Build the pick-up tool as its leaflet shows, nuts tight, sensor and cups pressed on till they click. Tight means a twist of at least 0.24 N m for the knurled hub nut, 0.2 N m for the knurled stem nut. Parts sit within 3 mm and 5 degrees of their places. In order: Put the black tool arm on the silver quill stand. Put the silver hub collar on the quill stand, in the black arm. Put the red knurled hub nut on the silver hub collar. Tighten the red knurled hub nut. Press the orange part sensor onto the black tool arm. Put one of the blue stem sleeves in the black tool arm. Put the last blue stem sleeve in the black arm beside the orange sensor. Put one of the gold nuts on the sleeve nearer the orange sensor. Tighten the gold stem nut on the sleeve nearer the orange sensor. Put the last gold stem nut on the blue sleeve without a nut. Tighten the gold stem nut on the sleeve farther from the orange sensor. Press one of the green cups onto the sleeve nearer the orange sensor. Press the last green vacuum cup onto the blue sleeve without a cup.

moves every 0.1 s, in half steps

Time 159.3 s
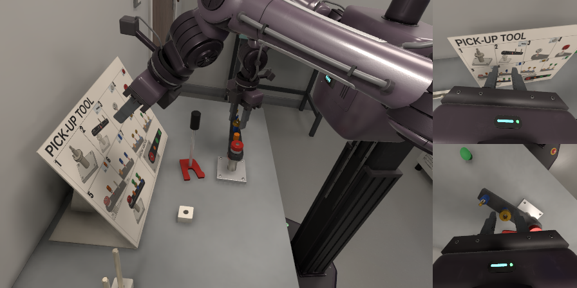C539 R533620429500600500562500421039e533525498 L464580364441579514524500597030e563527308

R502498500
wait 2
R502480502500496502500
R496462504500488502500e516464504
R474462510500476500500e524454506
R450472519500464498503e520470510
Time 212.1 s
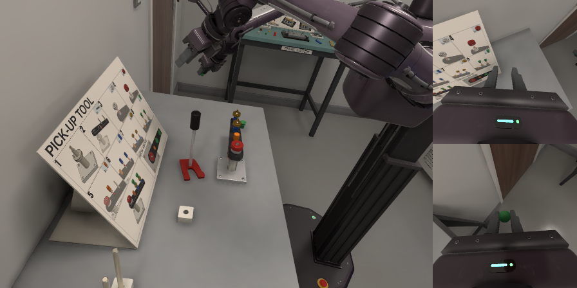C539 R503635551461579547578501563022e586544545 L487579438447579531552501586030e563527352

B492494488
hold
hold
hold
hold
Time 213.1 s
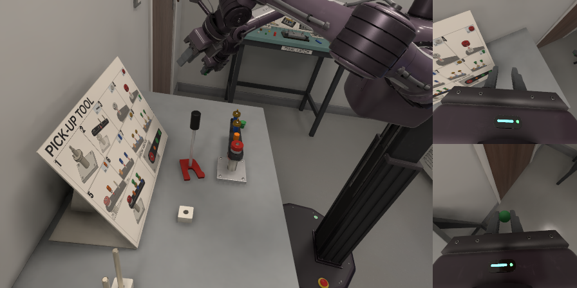C539 R504635553462579548578500562022e591544547 L487580440448579532552500585030e564527355

R504486482500490500500
R507474460498480500500
R513470434498474498500
R515472410498472496500
R517472398498472496500
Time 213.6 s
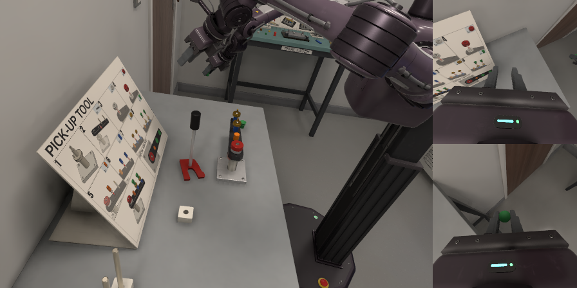C539 R507629536454581538564500577022e593540549 L487579440448579532552500585030e564527355

R520476396496474496500e490482484
R522476396496476498500e486480478
R524476396498476498500
R524476396500476498500
R526478396500478498500
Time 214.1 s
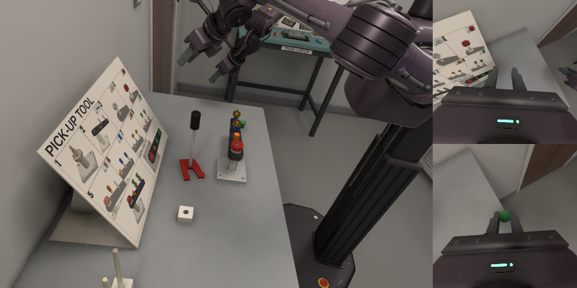C539 R513623506449582525544500590022e590535544 L487580439448579532552500585030e564527355

R529478398498478498500
R529476398498478498500
R529476398500480500500e475484452
R531478398500480500500e475484448
R533478398500478502500e477488448
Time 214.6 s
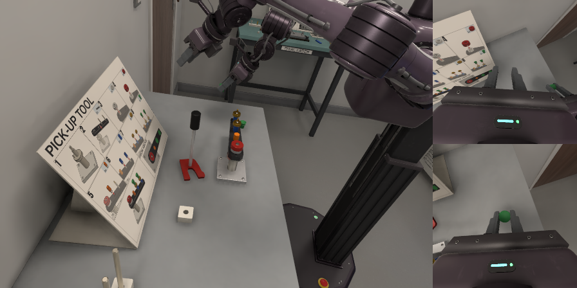C539 R521616478445583514525500597022e584531533 L487580439448579532552500585030e564527355

R533476400500478502500
R533476400500480502500
R535478401500480502500e483486438
R537478399500478504500e491468432
R539478399500476504500e495468432
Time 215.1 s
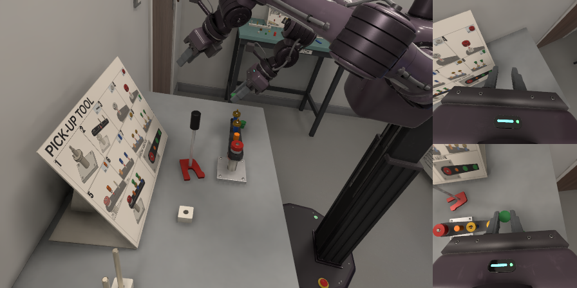C539 R530610449441581502504500600022e580525516 L487580439448579532552500585030e564527355

R539480405500476504500e495484444
R535484413498474504500e497492456
R527490432498474502500e498498472
R523498450500476502500
R514508474500484502500
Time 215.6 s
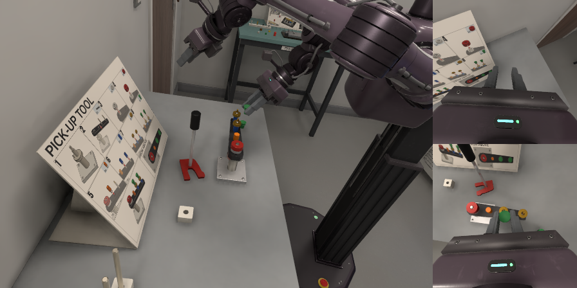C539 R537608429440579489481500598022e579522504 L487580439448579532552500585030e564526355

R506516492498492500500
R504510500498496500500
R504502502
hold
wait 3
R502498504
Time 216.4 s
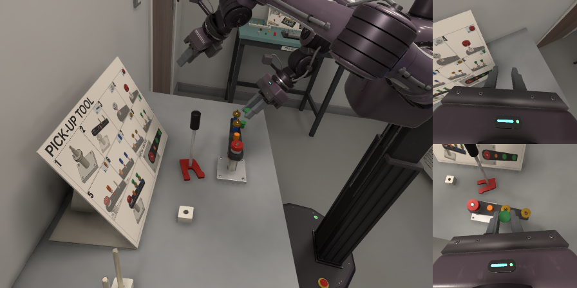C539 R538610429440579487479500598022e578523505 L487580439448579532552500585030e564526355

hold
hold
R502500502
hold
hold
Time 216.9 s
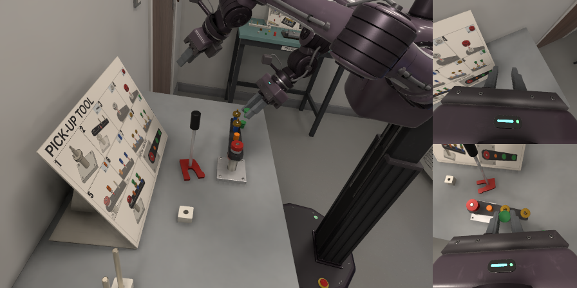C539 R537611429440579487479500598022e578524505 L487580439448579532552500585030e564526355

R498498500
R494498500
R492498500
R492498498
R492498498
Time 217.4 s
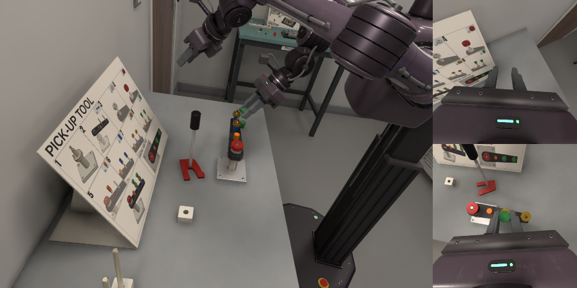C539 R535610429440579487479500598022e578524505 L487580439448579532552500585030e564526355

R492500500
R492500500
R492500500
R492500500
R494500500
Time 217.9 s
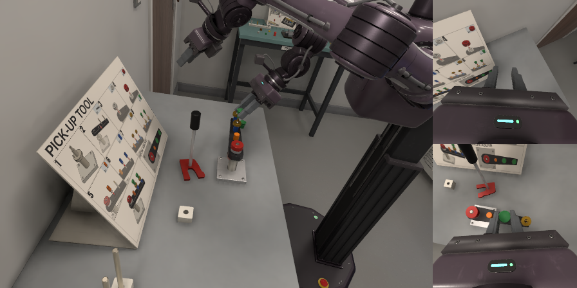C539 R532611428440579487479500598022e578525505 L487580439448579532552500585030e564526355

R496498500
R500498500
R502502500
R502508502
R502510502
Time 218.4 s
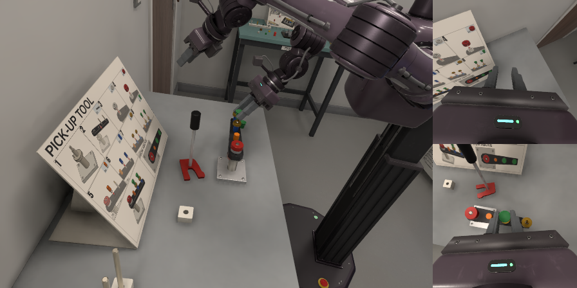C539 R531612428440579487479500598022e578525504 L487580439448579532552500585030e564526355

R502508502
R502508502
R504510502
R504510502
R502508502
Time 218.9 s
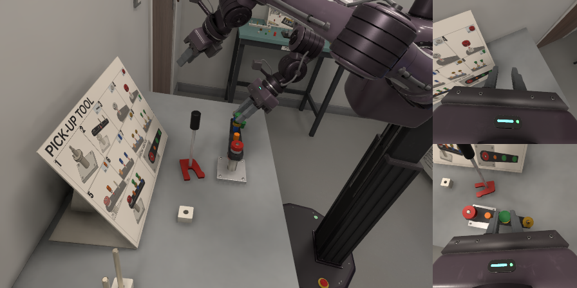C539 R531615428440579487479500598022e577527504 L487580439448579532552500585030e564526355

hold
R502504502
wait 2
R502502502500500500515
R502500502
hold
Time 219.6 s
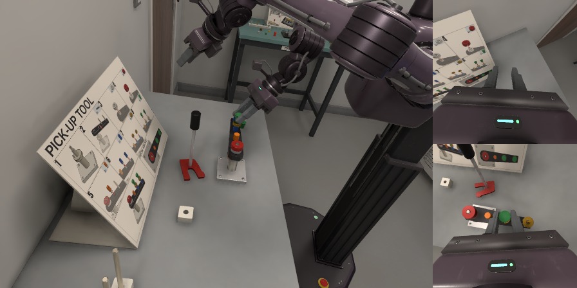C539 R531615428440579487478500598032e577527504 L487580439448579532552500585030e564527355

hold
hold
R504496502
hold
hold
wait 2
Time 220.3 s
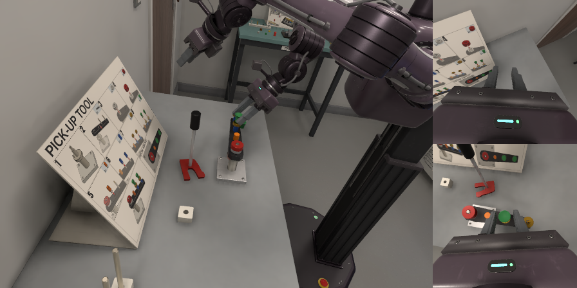C539 R531615428440579487478500598037e577527504 L487580439448579532552500585030e564526355

R502480502
R504462502
R508464502500502498500
R516478506
R528502516502500498500
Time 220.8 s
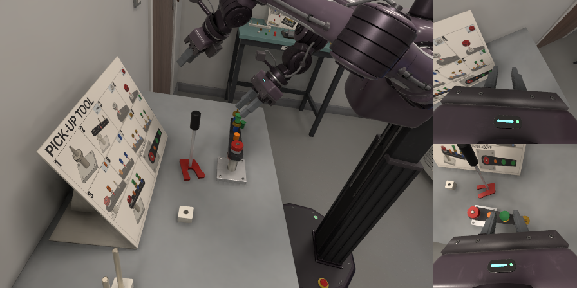C539 R533609429441580487479500598037e578524505 L487580439448579532552500585030e564526355

R542528527
R547548547500500498500
R547556565500502496505e501516546
R537554581500504496500
R527548590500508498500
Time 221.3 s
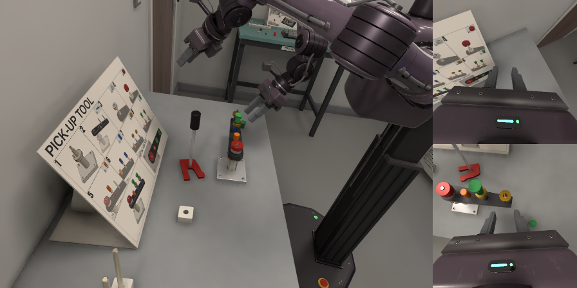C539 R544622446443581489481500598042e579527515 L487580439448579532552500585030e564526355

R515542590500510500500
R505536588500512500500
R501532574500512500500
R499528556500508500500e512510534
R498526532502504500500
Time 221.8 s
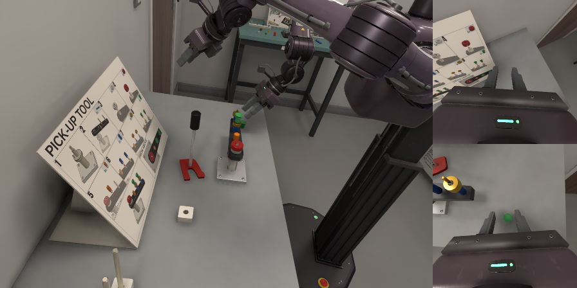C539 R544632465442581495490500600042e582532530 L487580439448579532552500585030e564527355

R500524512
R502514502500502500500
hold
hold
hold
R500516500
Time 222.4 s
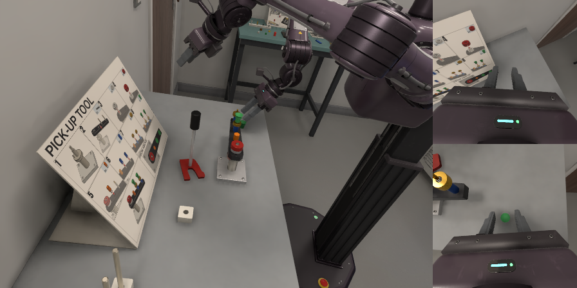C539 R544635466442581495492500600042e582533530 L487580439448579532552500585030e564527355

R498534500
R500540500
R500536500
R504528500
R504518500
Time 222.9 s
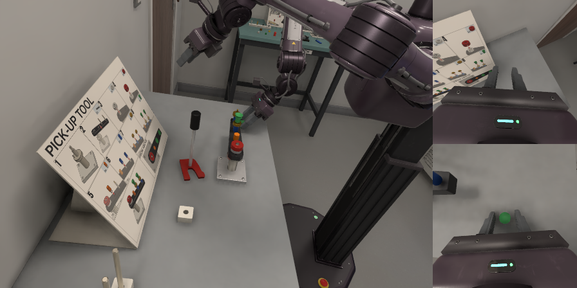C539 R543644466442581495492500600042e580540529 L487580439448579532552500585030e564527355

hold
hold
hold
R502498500500498500460
R502500500500498500460
R502500502500500500460
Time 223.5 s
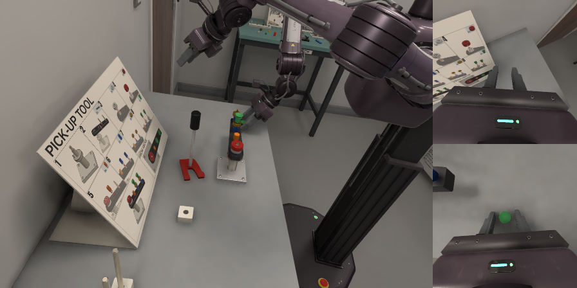C539 R544645466442581495491500600040e580541529 L487580439448579532552500585030e564527355

R502498502500500500460
hold
hold
hold
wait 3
R502480500
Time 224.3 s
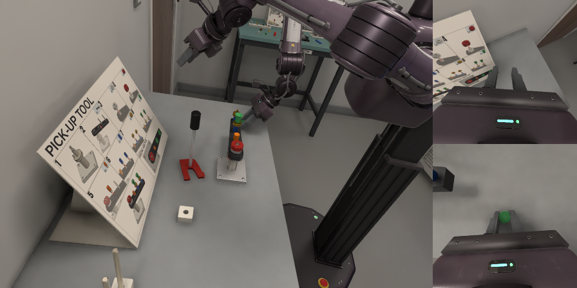C539 R544645466442581495491500600022e580540529 L487580439448579532552500585030e564527355

R504464496
R504464482500496502500
R504466466500492502500
R497454452500492500500e494474470
R491436442500492500500e496464466
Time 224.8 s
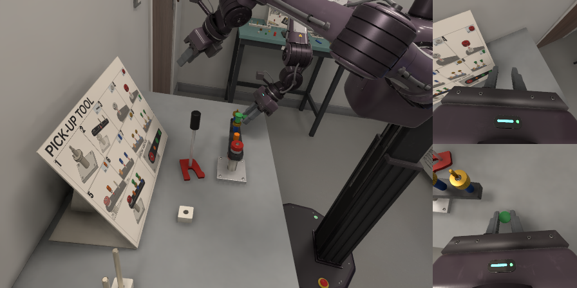C539 R543633457442581492485500599022e580535526 L487580439448579532552500585030e564527355

R487422442500492500500e500460470
R487416450
R487420462500496500500
R490428470
R490442478500498500500
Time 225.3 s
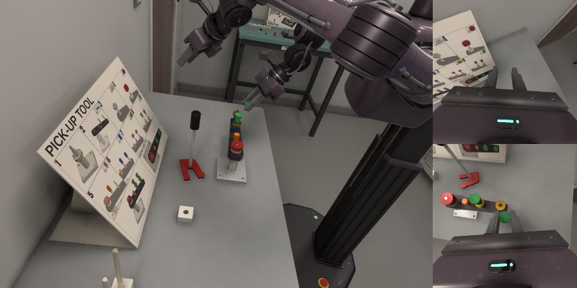C539 R539612445443581489481500598022e581524519 L487580439448579532552500585030e564527355

R492458482500498500500
R496486490
R500506496498498500500
R502510500
hold
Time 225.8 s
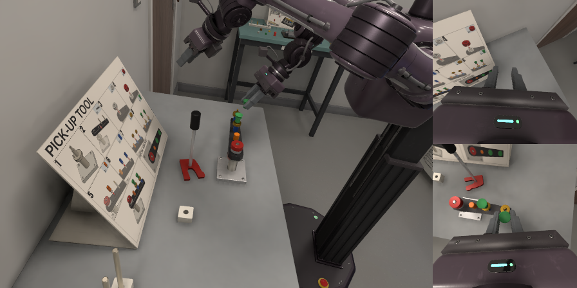C539 R538610443443581488479500598022e581523519 L487580439448579532552500585030e564527355

hold
hold
R502498500
R498498500
R494498500
R492500500
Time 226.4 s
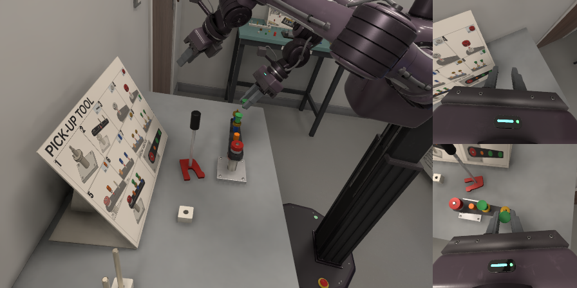C539 R536610443443581488480500598022e581523519 L487580439448579532552500585030e564527355

R492500500
R492498498
R492498498
R492500498
R492500498
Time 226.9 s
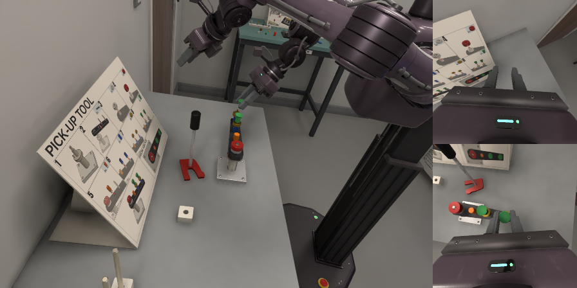C539 R533611442443581488480500598022e580524518 L487580439448579532552500585030e564527355

R492500500
R494500500
hold
R500498500
R500502502
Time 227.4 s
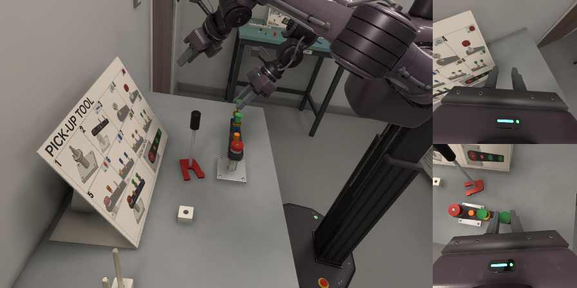C539 R532611442443581488479500598022e580524517 L487580439448579532552500585030e564527355

R502508502e500500496
R502510502
R502508502
R502508502
R504508502
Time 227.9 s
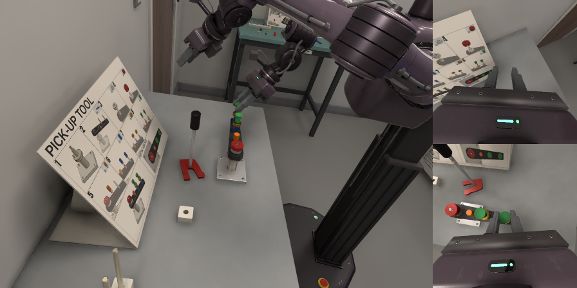C539 R532614442443581488479500598022e580525517 L487580439448579532552500585030e564527355

R504508502
R502508502
R502506502
hold
hold
hold
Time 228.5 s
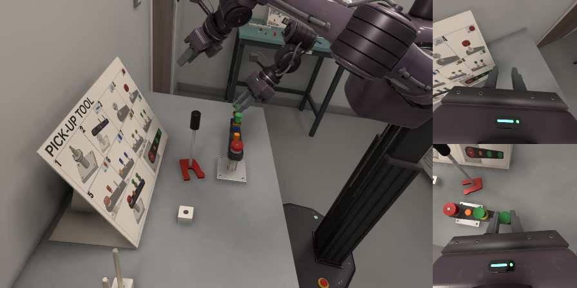C539 R532615442443581488480501598022e579526517 L487580439448579532552500585030e564527355

R502500502502500500515
R502498502
hold
hold
hold
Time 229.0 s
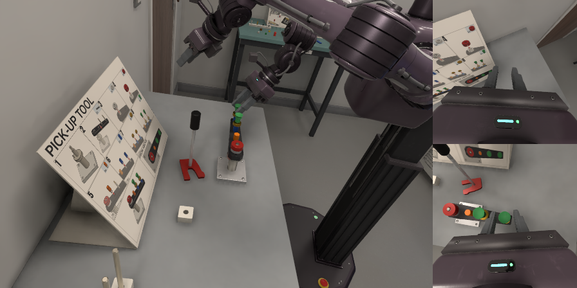C539 R531615442443581488480500598037e579526516 L487580439448579532552500585030e564527355

hold
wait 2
R504476502
R506456502
R514442510
R524438520500500500522
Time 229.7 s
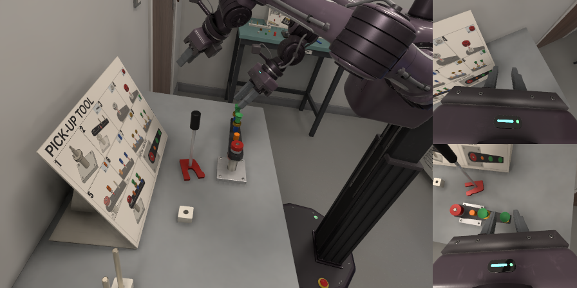C539 R533607443443581488480500598037e582522518 L487580439448579532552500585030e564527355

R545436535
R561436549
R567440557
R567446559e551470563
R557454553e551476557
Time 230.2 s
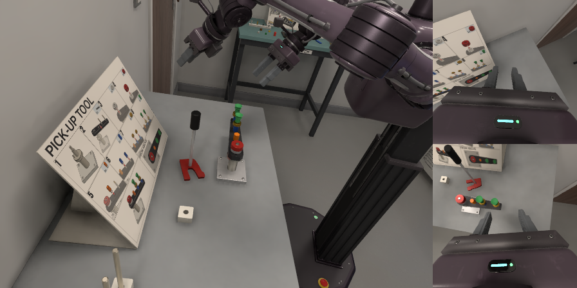C539 R548590456443581488479500598059e593512533 L487579439448579532552500585030e564527355

R545460545e545484547
R528468534502500498500e540480533
R516474520e536474517
R508486508e522484508
hold
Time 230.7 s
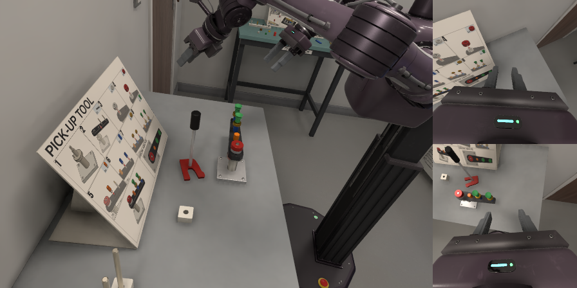C539 R554582463443581488479499598059e604506541 L487580439448579532552500585030e564527355

R504500500
hold
hold
hold
hold
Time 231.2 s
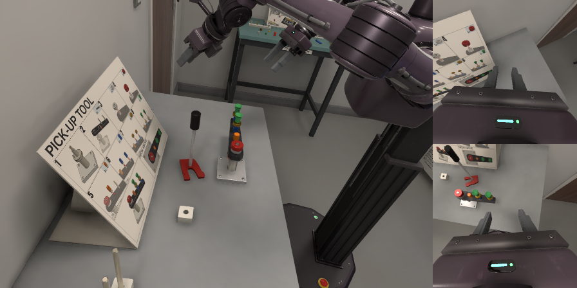C539 R555582463443582489479499598059e604506541 L487580439448579532552500585030e564527355

R502498500
hold
hold
hold
hold
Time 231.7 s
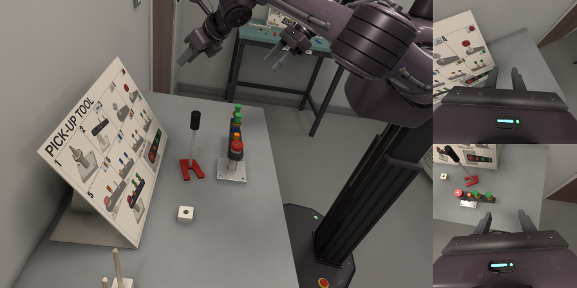C539 R554582463443582489479499598059e604506541 L487580439448579532552500585030e564527355

done
